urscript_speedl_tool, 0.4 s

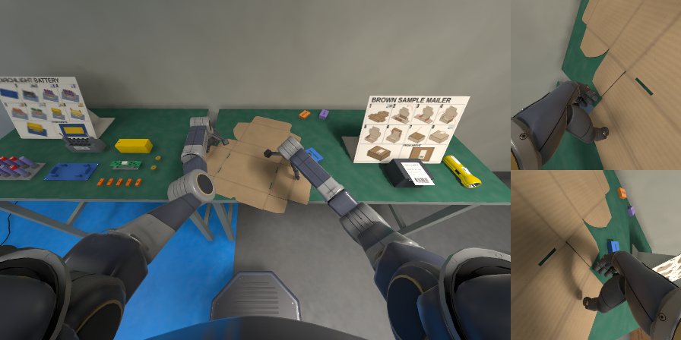R 202 625 466, 28 93 -23, 35 12 93, 60, tips 15 10 124, 21 85 125, 4 85 125, -12 85 122, -28 87 109. L -227 625 627, -36 93 1, -35 -12 -93, 60, tips 15 -10 124, 21 -84 125, 4 -85 125, -12 -85 122, -28 -87 109. Base. Head 0 53. Camera 646, 0 80 60, 100 0 0

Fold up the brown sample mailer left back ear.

speedl(in_tool([-0.027, -0.005, 0.013, -0.06, -0.02, -0.18]), a=5) # right
rq_move(96) # right
set_thumb([0.000, 0.000, 0.000]) # right
set_index([0.000, 0.000, 0.000]) # right
set_middle([0.000, 0.000, 0.000]) # right
set_ring([0.000, 0.000, 0.000]) # right
set_little([0.000, 0.000, 0.000]) # right
speedl(in_tool([0.048, 0.115, 0.000, -0.08, 0.01, -0.18]), a=5) # left
rq_move(96) # left
set_thumb([0.000, 0.000, 0.000]) # left
set_index([0.000, -0.003, -0.001]) # left
set_middle([0.000, 0.000, 0.000]) # left
set_ring([0.000, 0.000, 0.000]) # left
set_little([0.000, 0.000, 0.000]) # left
set_base([0.000, 0.000, 0.000])
set_head([0.00, 0.00])
